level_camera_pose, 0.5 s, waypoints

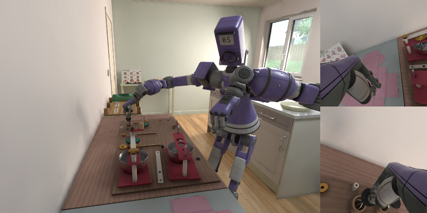R -235 424 1226, 0 100 0, -97 0 23, 0, tips 15 39 124, 16 56 125, 7 44 67, -10 42 58. L 215 268 605, 0 100 0, 76 0 65, 0, tips 11 -45 119, 26 -50 126, 2 -51 126, -10 -42 61. Base. Camera 542, 0 28 96, 100 0 0
R441606557500600500403500523000t500500500i500500500m500500500r500500500 L554567401500600500576500565000t500500500i500500500m500500500r500500500 B500500500

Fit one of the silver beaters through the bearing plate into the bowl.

R442593556500600500403500523000t502515494i503485494m500500497r500502498 Lt501510504i499498501m503501500r500501506
